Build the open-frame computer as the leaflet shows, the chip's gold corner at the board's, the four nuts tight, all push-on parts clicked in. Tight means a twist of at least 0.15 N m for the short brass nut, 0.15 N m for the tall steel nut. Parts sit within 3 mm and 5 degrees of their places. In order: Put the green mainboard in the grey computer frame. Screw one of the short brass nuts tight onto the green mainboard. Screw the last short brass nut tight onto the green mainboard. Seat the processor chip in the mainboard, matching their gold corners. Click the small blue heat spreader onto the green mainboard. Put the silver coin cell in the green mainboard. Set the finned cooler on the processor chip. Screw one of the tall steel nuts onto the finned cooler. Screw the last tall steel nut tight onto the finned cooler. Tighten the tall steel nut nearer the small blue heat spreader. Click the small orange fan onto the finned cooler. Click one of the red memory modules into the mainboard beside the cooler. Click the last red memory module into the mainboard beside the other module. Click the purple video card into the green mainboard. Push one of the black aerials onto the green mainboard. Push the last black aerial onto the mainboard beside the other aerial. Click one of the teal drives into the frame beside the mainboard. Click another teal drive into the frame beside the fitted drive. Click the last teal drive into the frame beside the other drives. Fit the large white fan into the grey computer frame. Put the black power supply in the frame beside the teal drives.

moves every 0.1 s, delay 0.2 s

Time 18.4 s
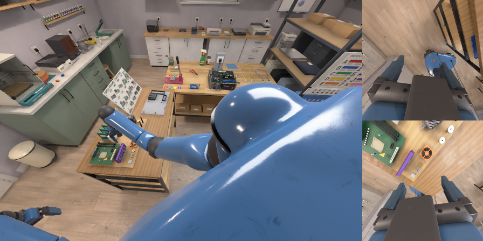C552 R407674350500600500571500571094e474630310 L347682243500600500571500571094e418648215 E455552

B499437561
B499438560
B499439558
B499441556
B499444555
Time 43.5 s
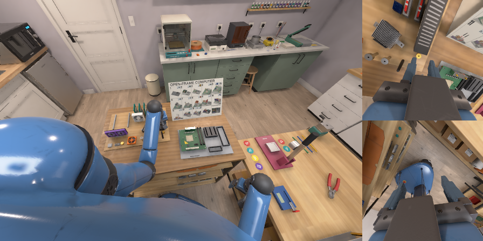C552 R579691273500600500582500442094e545654204 L467677372502599516594493534033e457651290 E520552

L500520497490500501500
L500512498494500500500
L499505499497500500500
hold
hold
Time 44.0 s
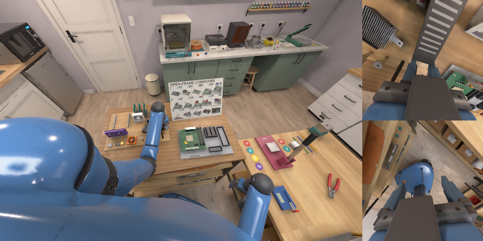C552 R579692273500600500582500442094e546654204 L467687371500600500594500535033e458650294 E520552

hold
hold
hold
L501500500
hold
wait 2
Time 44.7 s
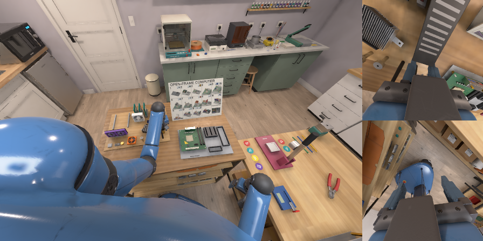C552 R579692273500600500582500442094e546654204 L467687371500600500594500535033e458650295 E520552

L500504501
L500509501
L499513500
L499516500
L500514500
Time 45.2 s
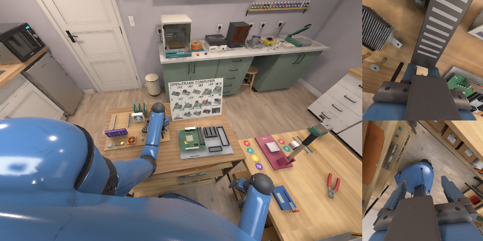C552 R579692273500600500582500442094e545654204 L467691371500600500594500535033e458650294 E520552

L500509500
L500504500
hold
hold
L500500500500500500467
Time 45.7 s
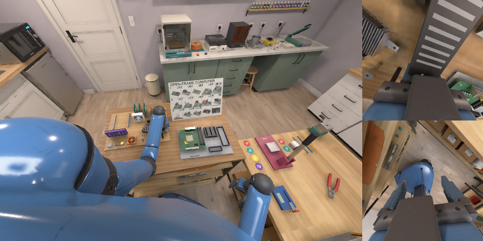C552 R579692273500600500582500442094e546654204 L467695371500600500594500535033e458650293 E520552

hold
hold
hold
hold
hold
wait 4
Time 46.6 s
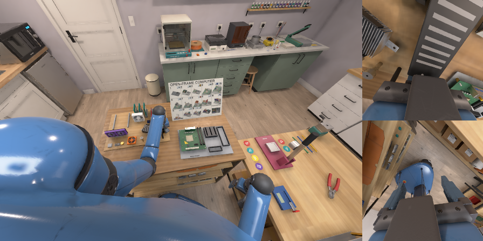C552 R579692273500600500582500442094e546654204 L467695371500600500594500535019e458650293 E520552

L500493500
L500485500501500500500
L500476501504500500500
L500469502508500499500
L500466502510500499500
L501466502512500499500
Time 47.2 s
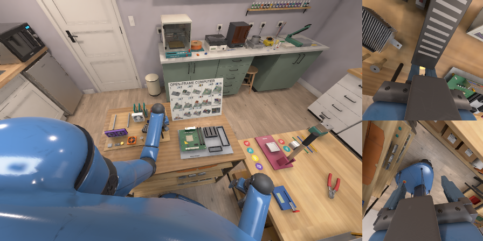C552 R579692273500600500582500442094e545654204 L467685372501600507594497534019e457650292 E520552

L501466502511499498500
L502467502508496498500
L506475502504488496500
L512485502501479494500
L517497501499470492500
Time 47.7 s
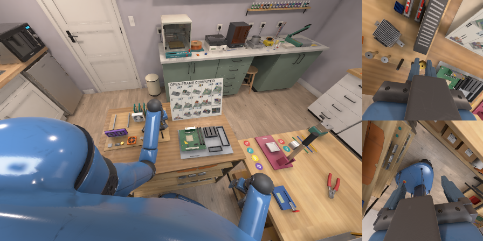C552 R579691273500600500582500442094e546654204 L469667373504597524588485546019e458651291 E520552

L520505500498464490500
L520511499496461490500
L520513499495460490500
L520513499494460491500
L521514499493460492500
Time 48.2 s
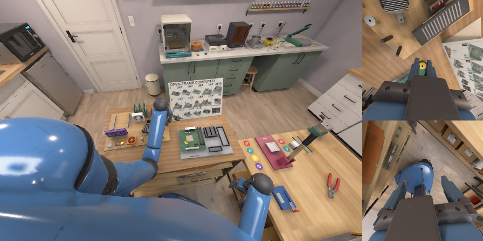C552 R579692273500600500582500442094e545654204 L479671373504598521540479589019e461650292 E520552

L521514499492460494500
L521513499492460495500
L520513499493460496500
L520513499494460497500
L518514498494463499500
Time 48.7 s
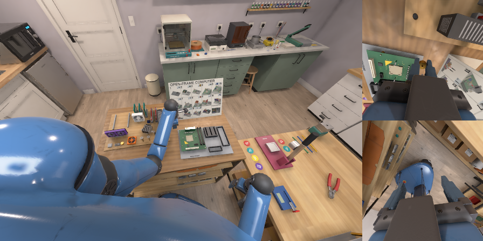C552 R579692273500600500582500442094e545654204 L492679373503600508456494590019e465648296 E520552

L516513498494467500500
L511512498495477501500
L506510499497487501500
L502505500499494500500
hold
